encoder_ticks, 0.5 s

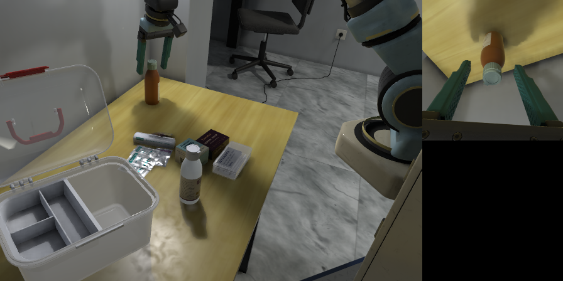R joints 46 39 -17 94 13 38 6, 473 -663 831, 5 -19 -98, 96 27 0, 64. Torso joints 565. Camera 734 233 1241, -38 -73 -57, -91 40 9
2575,2492,1851,3117,2193,2475,2118,64,565

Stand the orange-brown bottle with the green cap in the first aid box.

2586,2530,1867,3131,2206,2421,2109,64,565
